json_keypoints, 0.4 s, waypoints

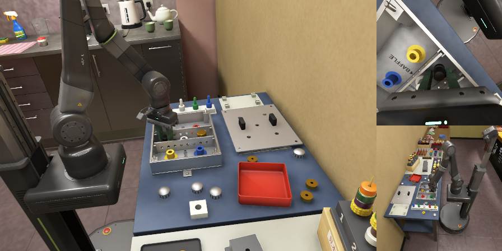R 351 59 34, 0 0 -100, -79 62 0, 34. Base. Camera 438 -750 608, 0 84 -54, 99 -7 -10
{"arm": {"points": [351.2, 59.0, 153.7, 372.2, 42.1, 33.6, 329.7, 75.6, 33.7]}, "base": [0.0, 0.0, 0.000]}

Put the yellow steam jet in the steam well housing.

{"arm": {"points": [350.4, 58.9, 203.7, 372.1, 41.9, 83.8, 329.8, 75.7, 83.6]}, "base": [-0.3, 0.2, 0.000]}
